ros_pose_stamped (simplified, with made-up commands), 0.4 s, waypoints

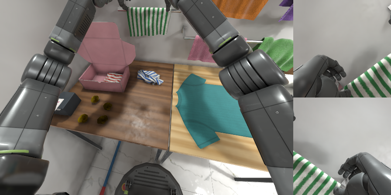R 800 5 1151, 70 4 -71, 71 4 70, 29, tips 15 25 125, 21 69 125, 4 69 125, -13 70 121, -27 71 109. L 812 202 1152, 70 -13 -70, -69 13 -71, 29, tips 15 -25 124, 21 -69 125, 4 -69 125, -13 -69 121, -27 -72 109. Base. Head 8 42. Camera 160 13 1255, 61 10 -79, 14 -99 -2
right_pose: {position: {x: 0.7998, y: 0.0047, z: 1.1508}, orientation: {x: 0.637, y: 0.671, z: 0.276, w: 0.260}}
right_gripper: {position: 0.0288}
right_thumb: {thumb_x: 0.0148, thumb_y: 0.0250, thumb_z: 0.1245}
right_index: {index_x: 0.0210, index_y: 0.0687, index_z: 0.1254}
right_middle: {middle_x: 0.0038, middle_y: 0.0688, middle_z: 0.1254}
right_ring: {ring_x: -0.0127, ring_y: 0.0697, ring_z: 0.1212}
right_little: {little_x: -0.0273, little_y: 0.0714, little_z: 0.1093}
left_pose: {position: {x: 0.8122, y: 0.2016, z: 1.1518}, orientation: {x: -0.589, y: 0.710, z: -0.296, w: 0.248}}
left_gripper: {position: 0.0286}
left_thumb: {thumb_x: 0.0152, thumb_y: -0.0252, thumb_z: 0.1243}
left_index: {index_x: 0.0212, index_y: -0.0689, index_z: 0.1250}
left_middle: {middle_x: 0.0041, middle_y: -0.0688, middle_z: 0.1251}
left_ring: {ring_x: -0.0126, ring_y: -0.0694, ring_z: 0.1215}
left_little: {little_x: -0.0272, little_y: -0.0715, little_z: 0.1093}
base: {forward: 0.0000, left: 0.0000, turn_left: 0.000}
head: {pan: 0.140, tilt: 0.735}

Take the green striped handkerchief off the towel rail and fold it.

right_pose: {position: {x: 0.8034, y: 0.0051, z: 1.1470}, orientation: {x: 0.637, y: 0.671, z: 0.276, w: 0.261}}
right_gripper: {position: 0.0286}
right_thumb: {thumb_x: 0.0147, thumb_y: 0.0257, thumb_z: 0.1245}
right_index: {index_x: 0.0211, index_y: 0.0687, index_z: 0.1254}
right_ring: {ring_x: -0.0127, ring_y: 0.0700, ring_z: 0.1212}
right_little: {little_x: -0.0273, little_y: 0.0712, little_z: 0.1093}
left_pose: {position: {x: 0.8138, y: 0.2007, z: 1.1483}, orientation: {x: -0.589, y: 0.710, z: -0.296, w: 0.248}}
left_gripper: {position: 0.0296}
left_thumb: {thumb_x: 0.0150, thumb_y: -0.0246, thumb_z: 0.1240}
left_index: {index_x: 0.0211, index_y: -0.0683, index_z: 0.1252}
left_middle: {middle_x: 0.0041, middle_y: -0.0684, middle_z: 0.1251}
left_ring: {ring_x: -0.0126, ring_y: -0.0693, ring_z: 0.1215}
left_little: {little_x: -0.0272, little_y: -0.0718, little_z: 0.1092}
base: {forward: -0.0002, left: -0.0002, turn_left: 0.000}
